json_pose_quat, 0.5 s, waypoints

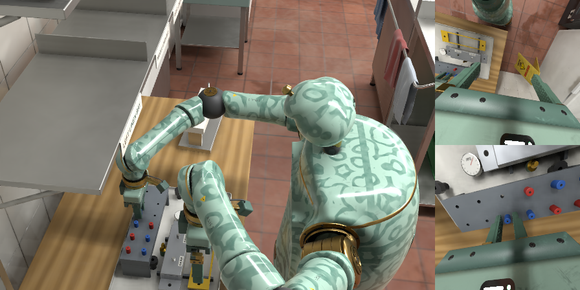R 552 -87 96, 0 0 -100, 0 100 0, 22. L 323 231 352, 0 0 -100, 0 100 0, 110. Base. Camera 233 870 1221, 7 -75 -66, -99 -11 2
{"right": {"position": [0.552, -0.087, 0.096], "rotation": [0.001, -0.001, -1.000, -0.001], "gripper": 0.022}, "left": {"position": [0.323, 0.231, 0.352], "rotation": [0.000, 0.001, -1.000, -0.002], "gripper": 0.110}, "base": [0.000, 0.000, 0.000]}

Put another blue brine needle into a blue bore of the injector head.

{"right": {"position": [0.552, -0.087, 0.095], "gripper": 0.009}, "left": {"position": [0.323, 0.230, 0.352]}}
